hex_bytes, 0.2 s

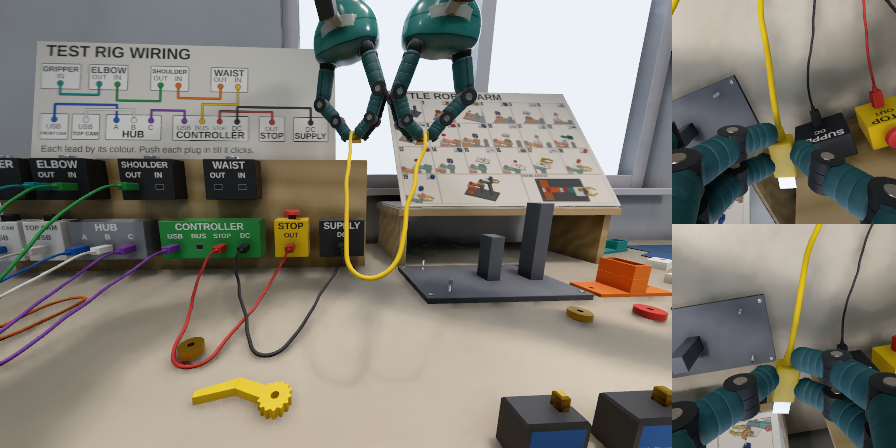R 120 -77 319, -6 99 12, -100 -7 5, 8, tips 0 -12 143, 12 13 145, -12 14 146. L 25 -84 343, 12 99 8, -92 8 39, 8, tips 0 12 144, 12 -12 146, -12 -12 147. Base. Head 0 9. Camera 174, 0 16 99, 100 0 0

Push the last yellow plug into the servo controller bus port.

80082680380E7F5854FFF80083F7CE8007BE7E68007CA7DC7EB81C808821804875FFF8007E67E680081A7E680081B7E7800800800800800
